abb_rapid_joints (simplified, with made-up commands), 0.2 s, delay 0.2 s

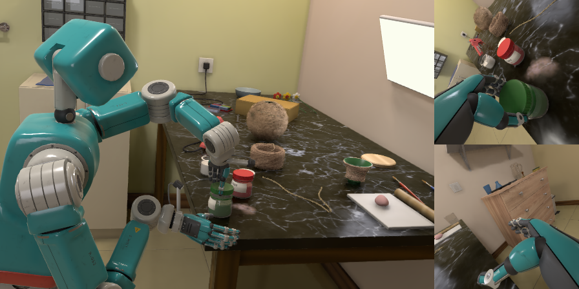R joints 26 9 -52 125 -52 -84 136, 388 -24 47, 89 42 -21, 42 -91 -1, 63, tips 10 -13 78, 14 75 79, 3 75 80, -8 76 77, -19 73 64. L joints 124 22 -114 90 86 -103 136, 413 122 68, 0 0 -100, -26 -96 0, 48, tips 10 -3 82, 14 -61 83, 3 -60 82, -8 -55 80, -19 -56 72. Torso joints 176. Camera 164 -834 476, 22 93 -29, 97 -20 9
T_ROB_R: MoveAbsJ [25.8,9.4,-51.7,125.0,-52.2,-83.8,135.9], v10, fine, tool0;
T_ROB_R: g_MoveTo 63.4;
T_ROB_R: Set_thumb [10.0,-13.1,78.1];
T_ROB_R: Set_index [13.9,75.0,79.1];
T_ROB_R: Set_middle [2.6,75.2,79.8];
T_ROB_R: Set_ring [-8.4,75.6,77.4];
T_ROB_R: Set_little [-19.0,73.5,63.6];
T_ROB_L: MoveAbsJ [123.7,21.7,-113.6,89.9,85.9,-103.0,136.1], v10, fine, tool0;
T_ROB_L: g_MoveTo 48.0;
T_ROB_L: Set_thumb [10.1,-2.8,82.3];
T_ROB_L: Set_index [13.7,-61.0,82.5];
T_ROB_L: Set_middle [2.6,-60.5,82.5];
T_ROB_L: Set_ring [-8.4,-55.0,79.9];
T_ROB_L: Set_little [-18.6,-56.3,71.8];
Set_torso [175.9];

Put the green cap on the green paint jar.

T_ROB_R: Set_thumb [9.9,-13.2,78.1];
T_ROB_R: Set_index [13.9,75.5,78.9];
T_ROB_R: Set_middle [2.6,75.0,79.8];
T_ROB_R: Set_ring [-8.4,75.3,77.4];
T_ROB_L: MoveAbsJ [123.1,21.8,-113.9,90.2,85.4,-102.6,136.5], v20, fine, tool0;
T_ROB_L: g_MoveTo 33.3;
T_ROB_L: Set_thumb [11.2,-30.3,77.1];
T_ROB_L: Set_index [13.3,-44.7,81.8];
T_ROB_L: Set_middle [2.4,-51.2,81.5];
T_ROB_L: Set_ring [-8.3,-51.8,80.2];
